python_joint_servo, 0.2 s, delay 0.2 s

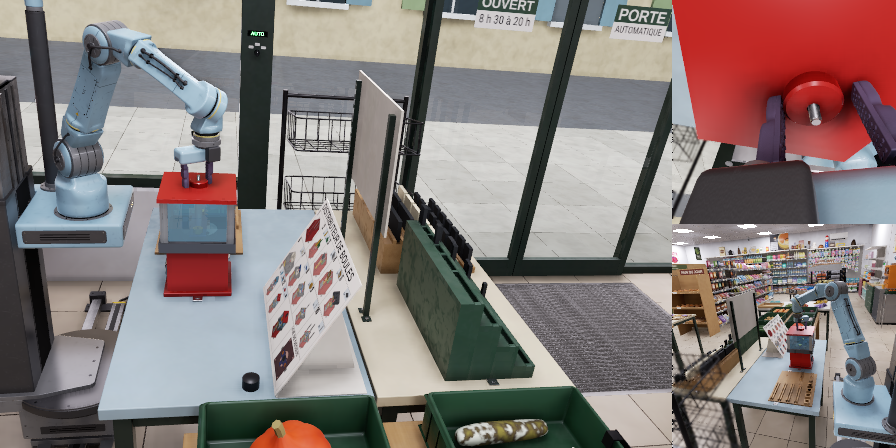R joints 53 24 12 89 -28 79 0, 428 -358 1086, 0 0 -100, -88 -47 0, 52. Torso joints 504. Base. Camera 423 -1762 1625, 22 88 -42, 98 -20 9
arm.servo_j([0.923, 0.423, 0.216, 1.562, -0.486, 1.373, 0.007])
arm.gripper.move(0.052)
torso.move(0.504)
base.move(0.000, 0.000, 0.000)

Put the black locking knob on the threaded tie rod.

arm.servo_j([0.944, 0.415, 0.255, 1.527, -0.520, 1.430, 0.001])
